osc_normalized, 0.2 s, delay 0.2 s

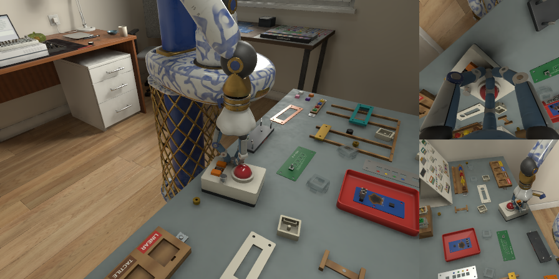R 333 -178 68, 0 0 -100, 75 66 0, 11, tips 0 -16 147, 12 7 147, -8 7 146. Base. Camera 709 -554 480, -65 52 -56, 63 78 -2

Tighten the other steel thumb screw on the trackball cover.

[0.002, 0.000, -0.004, 0.003, 0.006, -0.721, 1.00, 0.000, 0.000, 0.000, 0.000, 0.000, 0.000, 0.000, 0.000, 0.000, 0.000, 0.000, 0.000]
